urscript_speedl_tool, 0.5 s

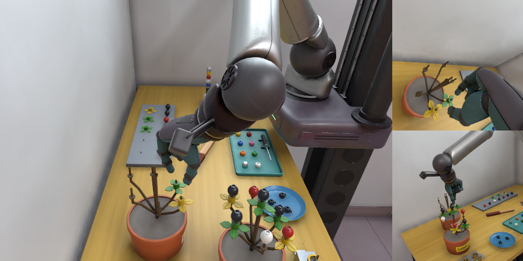R -19 356 410, 1 100 7, -76 -4 64, 15, tips 15 26 125, 15 67 125, 7 44 68, -10 42 60, -22 40 54. Camera 522, 2 54 84, 100 -3 0

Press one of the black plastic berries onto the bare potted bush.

speedl(in_tool([-0.151, 0.180, 0.057, 0.02, 0.07, -0.59]), a=5)
rq_move(215)
set_thumb([0.000, 0.000, 0.000])
set_index([0.000, 0.000, 0.000])
set_middle([0.000, -0.003, 0.007])
set_ring([0.000, -0.003, 0.009])
set_little([0.001, -0.003, 0.008])
